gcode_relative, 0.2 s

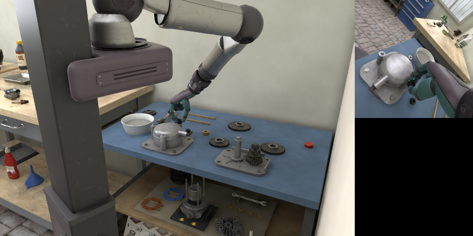R 444 235 88, 1 -1 -100, -58 81 -1, 13, tips 15 34 124, 25 61 125, 6 62 125, -10 40 63, -21 39 57. Base. Camera -314 -638 572, 60 70 -38, 76 -65 -1

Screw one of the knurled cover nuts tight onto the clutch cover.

G91 G1 X-0.8 Y0.1 Z-0.4 A0.1 B0.1 C-20.9 S0.5
M100 (thumb) 0.0 1.6 -0.3
M100 (index) 0.0 -1.5 0.5
M100 (ring) 0.1 -0.4 -1.3
M100 (little) -0.1 1.1 -2.1
